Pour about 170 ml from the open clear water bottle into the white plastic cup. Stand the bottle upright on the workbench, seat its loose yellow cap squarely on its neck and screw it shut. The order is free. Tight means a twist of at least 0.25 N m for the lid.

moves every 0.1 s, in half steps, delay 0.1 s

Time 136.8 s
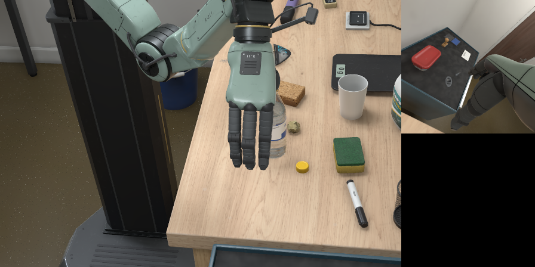C541 R511695472500600500483500401115t519487648i527625649m505626650r484626645e464696543

hold
R498504506500498497500t500503501i500496501m500496500r500496500
R497512513502496494500t500505501i500495501m500495500r500495500
R494526529503494487500i500495501m500495500r500495500
R490540544504490480500t500504500i500497500m500496500r500496500
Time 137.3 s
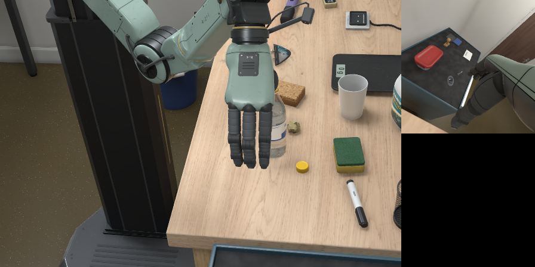C541 R511698476505600501486502401110t520492649i527620650m505621650r484621645e461700545

R489554558506484474500t500505501m500499500
R487564570508480468500t500512502i500494501m500497500
R485570575509480466500t499500500i500500499m500499500
R486570574509480466500t500497499
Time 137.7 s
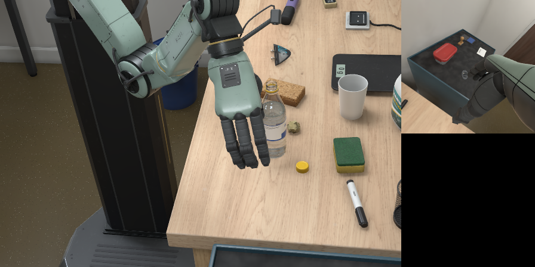C541 R509711490527596508501508400098t519500650i527615651m505618650r484619645e446718555

R489568571508482468500i500503499
R489568571508482468500
R489568571509480466500
R489568571509480466500
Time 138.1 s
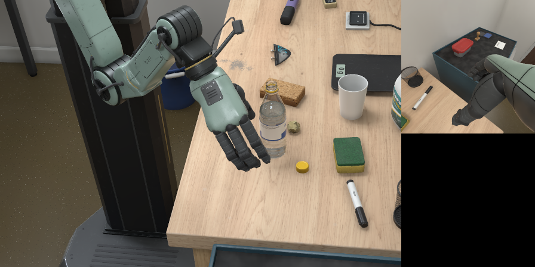C541 R508725506547586518518511402105t519494649i527618650m505618650r484619645e426731571

R487570570509482466500
R489570571509482466500
R489574574508480465500
R491580578507480462500
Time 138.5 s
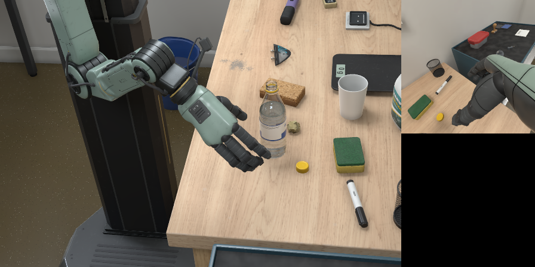C541 R506740523563571532535510407105t519494649i527618650m505618650r484619645e406737590

R491578575509480464500
R490572569509482466500
R491568562508484468500
R492564558506484471500
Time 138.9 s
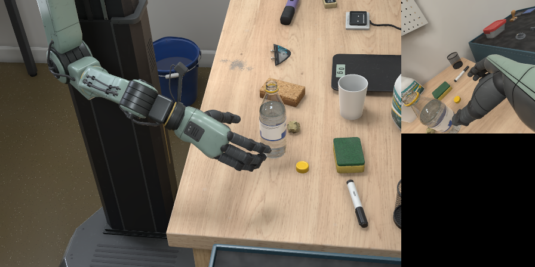C541 R504754539573551545550505414105t519494649i527618650m505618650r484619645e393736606

R494554549506488477500
R495538535505492484500
R498524522503494490500
hold
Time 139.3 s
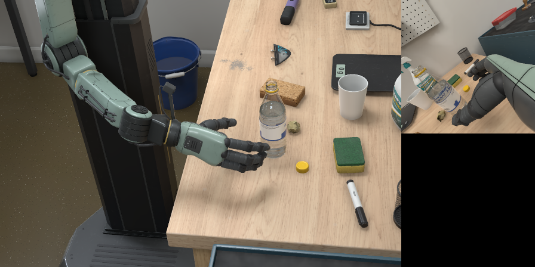C541 R503763548576540552557500418105t519494649i527618650m505618650r484619645e390736610

hold
R505502504500500500500t500501500i500498500m500499500
R512502510t500505500i500495500m500496500r500496500
R523502519t500508500i500492500m500492500r500492500
